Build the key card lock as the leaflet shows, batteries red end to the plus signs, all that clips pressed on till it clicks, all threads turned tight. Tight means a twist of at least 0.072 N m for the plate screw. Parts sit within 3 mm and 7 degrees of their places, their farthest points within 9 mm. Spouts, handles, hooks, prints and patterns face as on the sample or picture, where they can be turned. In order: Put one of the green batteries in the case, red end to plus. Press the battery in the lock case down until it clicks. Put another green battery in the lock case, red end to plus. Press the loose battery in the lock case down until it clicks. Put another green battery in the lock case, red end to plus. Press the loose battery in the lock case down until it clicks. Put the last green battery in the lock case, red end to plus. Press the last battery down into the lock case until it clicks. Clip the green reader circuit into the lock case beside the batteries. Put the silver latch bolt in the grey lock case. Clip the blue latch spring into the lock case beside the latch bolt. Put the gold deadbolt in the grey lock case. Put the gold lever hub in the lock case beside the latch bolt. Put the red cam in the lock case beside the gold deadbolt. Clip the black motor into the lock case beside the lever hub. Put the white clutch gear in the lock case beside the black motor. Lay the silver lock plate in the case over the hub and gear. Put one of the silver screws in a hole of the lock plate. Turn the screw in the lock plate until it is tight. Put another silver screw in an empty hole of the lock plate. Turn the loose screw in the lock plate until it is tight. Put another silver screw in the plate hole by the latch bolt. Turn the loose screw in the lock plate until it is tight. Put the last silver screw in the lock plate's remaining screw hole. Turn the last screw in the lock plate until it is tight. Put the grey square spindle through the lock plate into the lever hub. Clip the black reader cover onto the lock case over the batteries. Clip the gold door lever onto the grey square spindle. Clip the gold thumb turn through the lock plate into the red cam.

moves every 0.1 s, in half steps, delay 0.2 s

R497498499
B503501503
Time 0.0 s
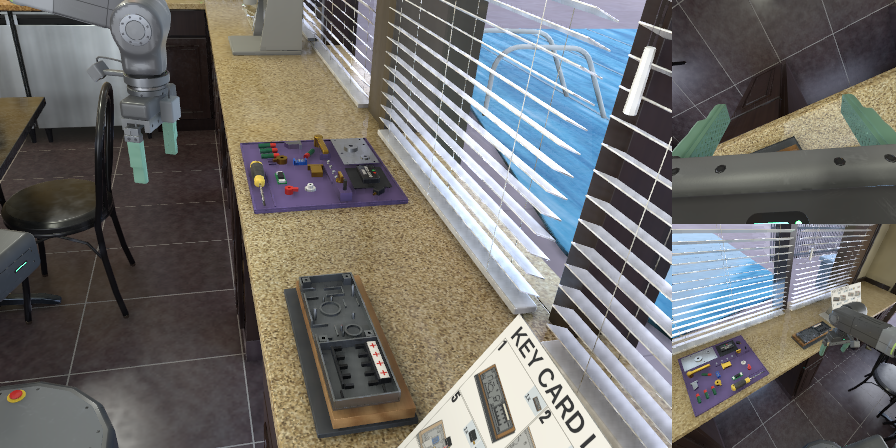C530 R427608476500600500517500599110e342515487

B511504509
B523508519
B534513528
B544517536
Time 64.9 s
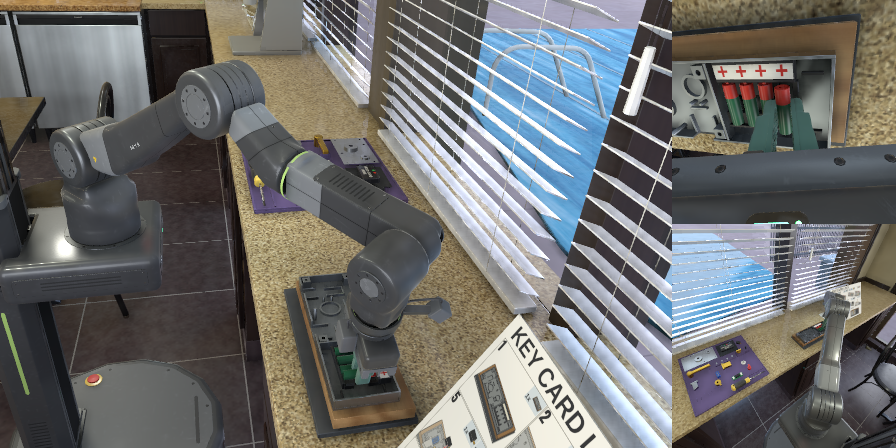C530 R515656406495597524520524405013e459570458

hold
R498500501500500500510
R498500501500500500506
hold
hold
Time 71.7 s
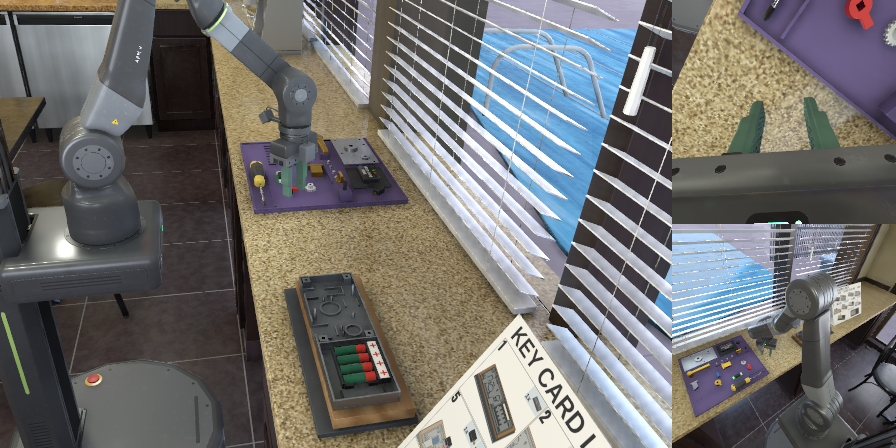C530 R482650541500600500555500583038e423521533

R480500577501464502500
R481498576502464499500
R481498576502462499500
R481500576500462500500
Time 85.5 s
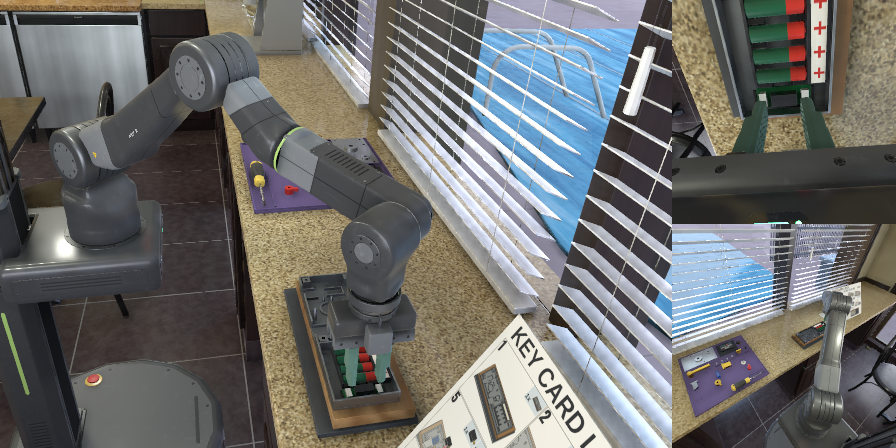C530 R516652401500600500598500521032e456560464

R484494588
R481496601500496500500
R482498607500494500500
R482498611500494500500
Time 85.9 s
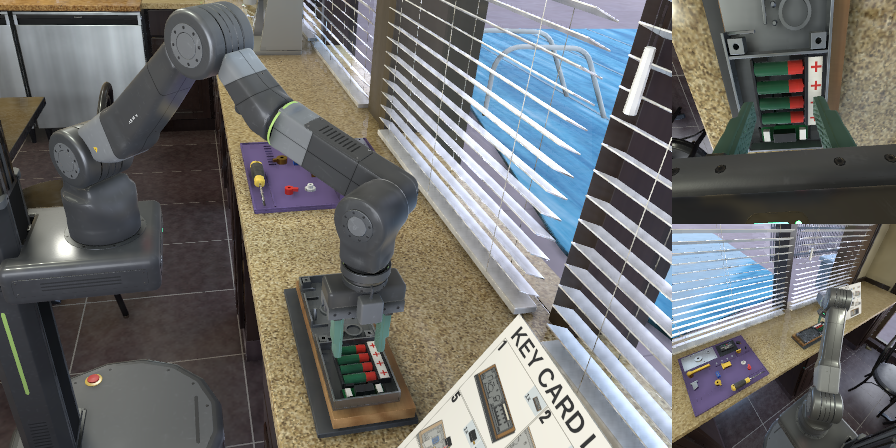C530 R513650418500600500597500523056e452549474

R481498612500494500500
R480498611500494500500
R481498610502494499500
R482498611502494499500
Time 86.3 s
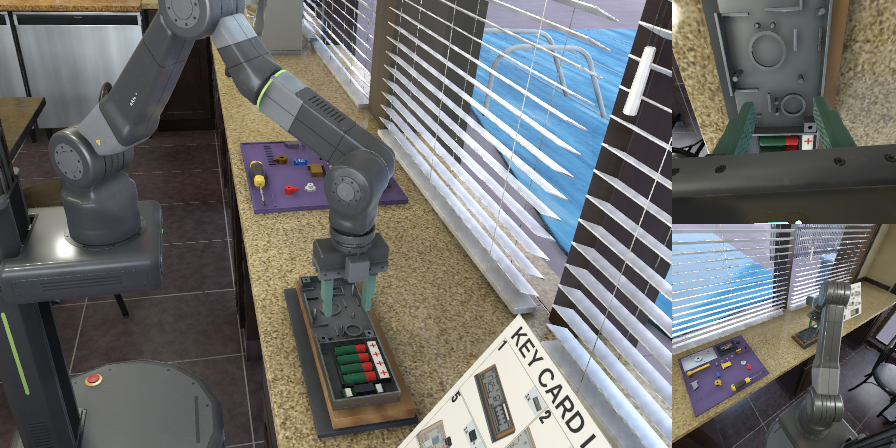C530 R509650439500600499596500527056e449541484

R481498612501494502500
R480498611501494502500
R481498610500494500500
R481498610
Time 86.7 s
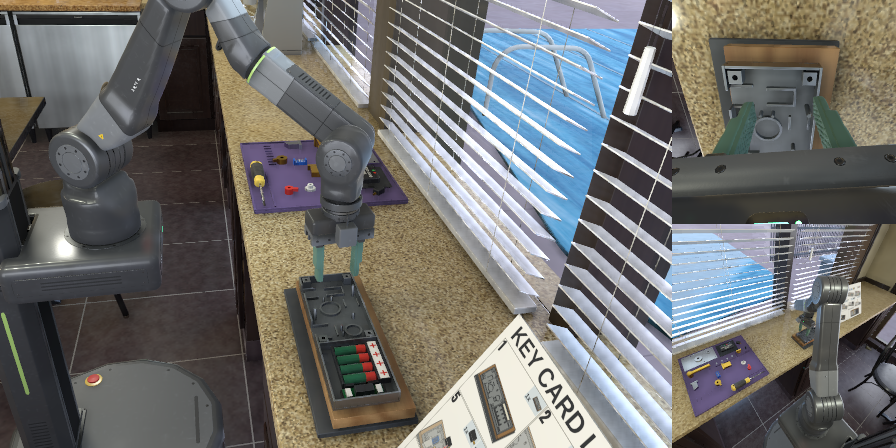C530 R505651466500600500595500532056e443532500

R481498612502496499500
R481498610502494499500
R481498610500494500500
R481498610500494500500
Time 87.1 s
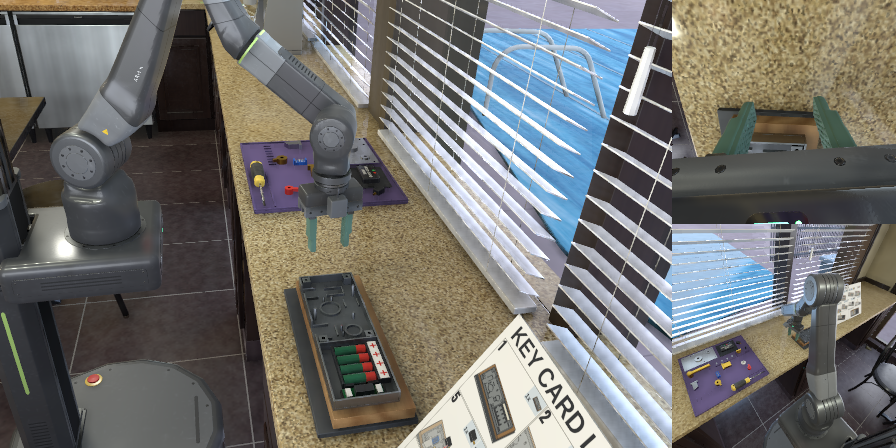C530 R501650490500600500593500536056e438527512

R480498611503494501500
R481498610503494501500
R481498610500494500500
R481500610500494500500
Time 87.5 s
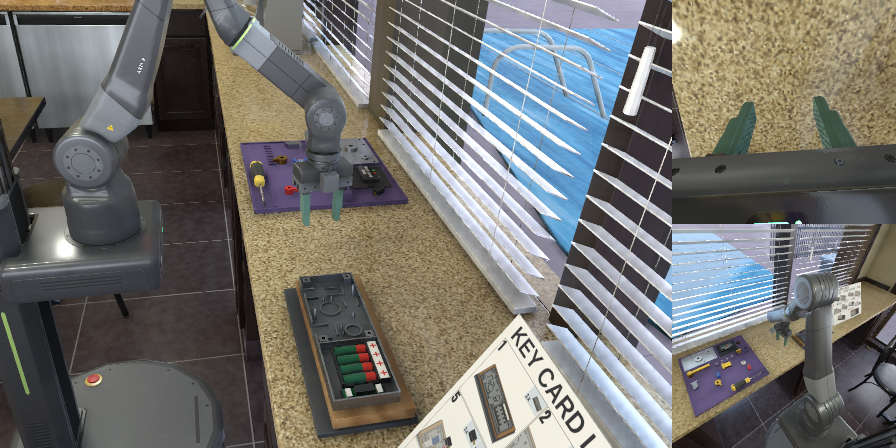C530 R497650513500600500592500540056e434525523

R481498610502494499500
R481498610502494499500
R481498610502494499500
R481500610501494502500
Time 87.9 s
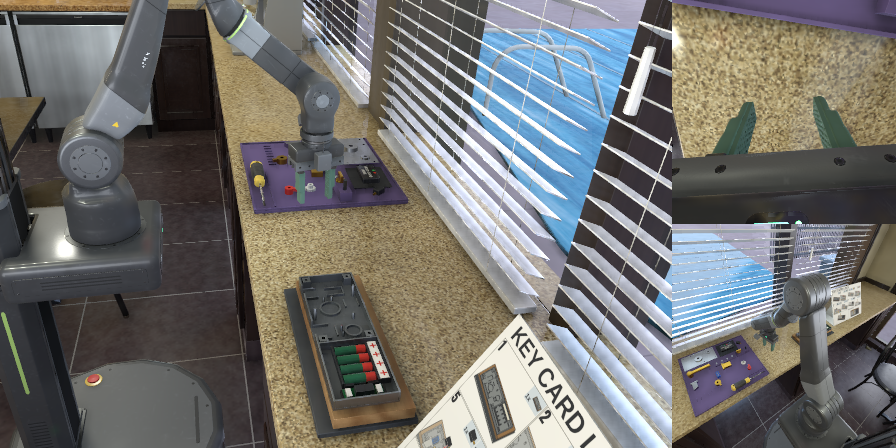C530 R494650534500600499590500543056e431524530

R480500608501496502500
R483498609502496499500
R483498609502494499500
R480500608502494499500
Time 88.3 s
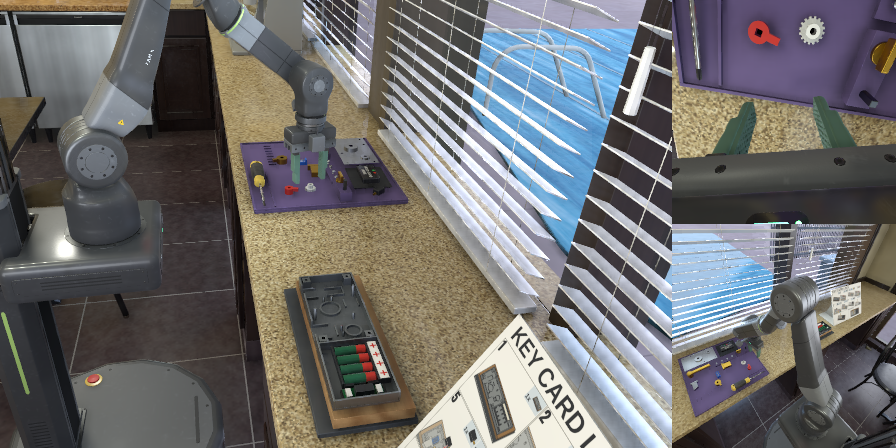C530 R490650561500600499588500547056e427525543

R480500608503494501500
R482498607501494502500
R483498609500494500500
R483498609502494499500
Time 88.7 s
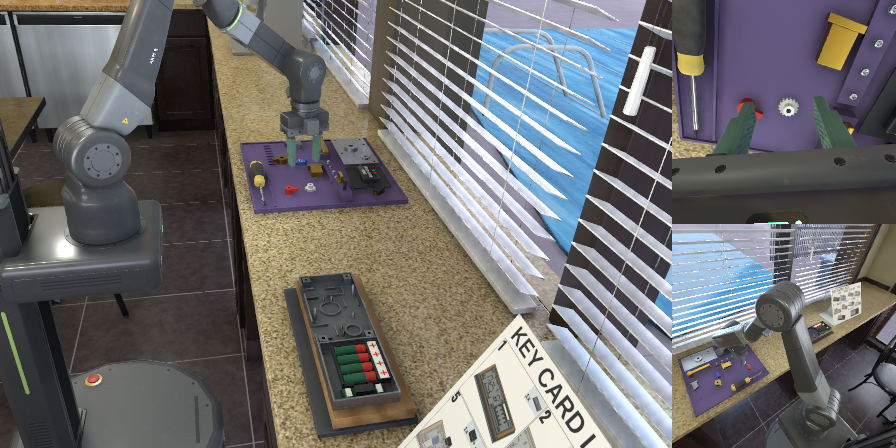C530 R486650585500600499586500551056e426528554

R482498607502494499500
R482498607
R480498608503494501500
R481500605503494501500
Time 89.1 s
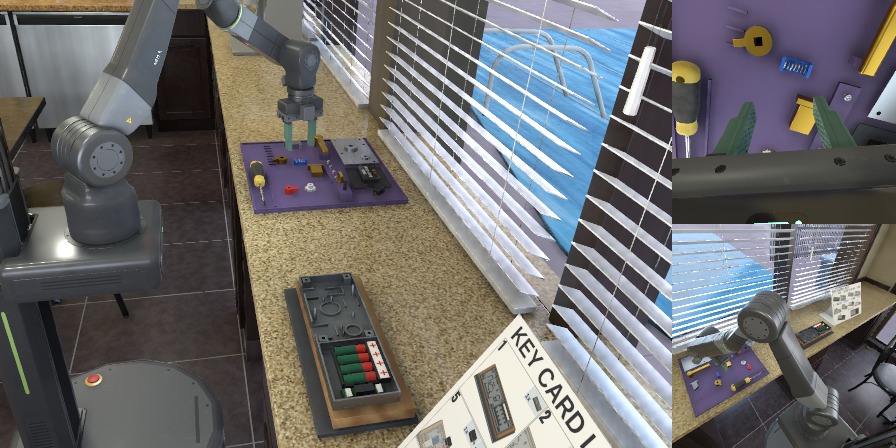C530 R482650609500600499584500554056e424533566

R482502598500494500500
R485506587500496500500
R488510575502496499500
R491516555
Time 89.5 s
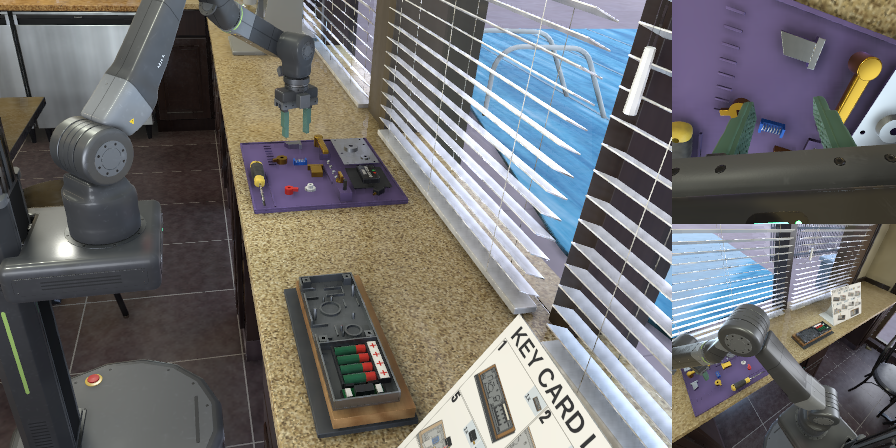C530 R478651631500600499582501558056e423540578

R491520539502498499500
R495522521
R499518507500498500500
R499510498
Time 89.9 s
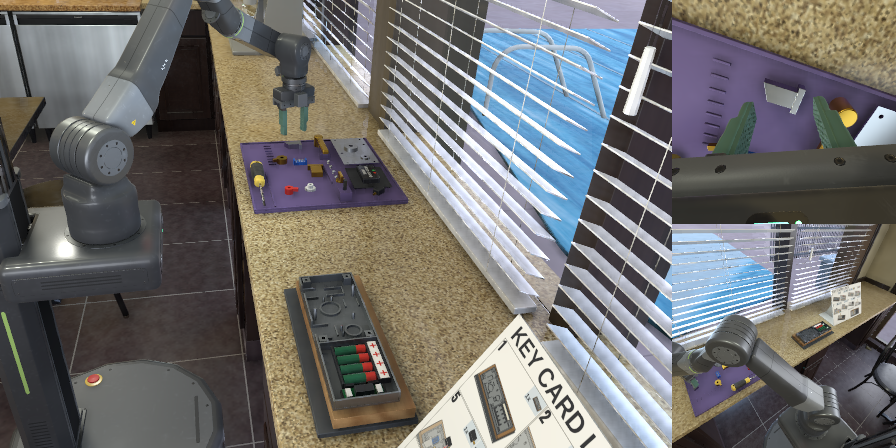C530 R477656640500600500581500559056e423546584

hold
hold
hold
hold
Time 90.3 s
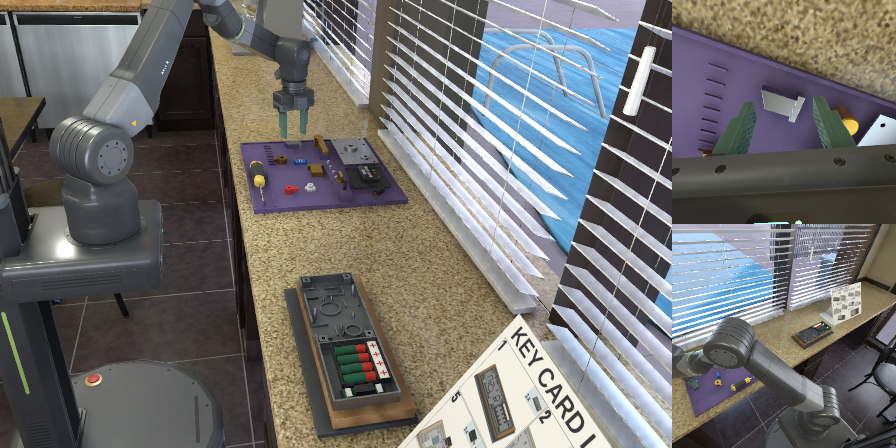C530 R477657640500600499580500560056e424547585

hold
R500498496
R502498495
R500498496
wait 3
